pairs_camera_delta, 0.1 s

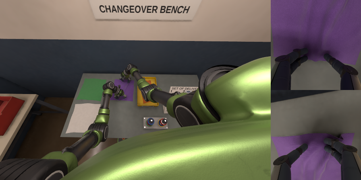R -114 -104 1037, -6 46 88, 100 7 3, 43, tips 0 -30 145, 12 29 146, -12 30 147. L -151 81 938, -2 47 88, 100 4 0, 42, tips 0 30 146, 12 -29 147, -12 -29 147. Base. Head -22 62. Camera 888, 0 -47 -88

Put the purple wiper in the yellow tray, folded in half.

R: position x=+1 y=+2 z=+3 rotation rx=-0.1 ry=+3.1 rz=-1.7 grip=+5 thumb thumb_x=+0 thumb_y=+0 thumb_z=+0 index index_x=+0 index_y=+4 index_z=+1 middle middle_x=+0 middle_y=+5 middle_z=+1 | L: position x=+0 y=+2 z=+4 grip=+1 thumb thumb_x=+0 thumb_y=+0 thumb_z=+0 index index_x=+0 index_y=+0 index_z=+0 middle middle_x=+0 middle_y=+0 middle_z=+0 | base forward=+0 left=+0 turn_left=+0.0
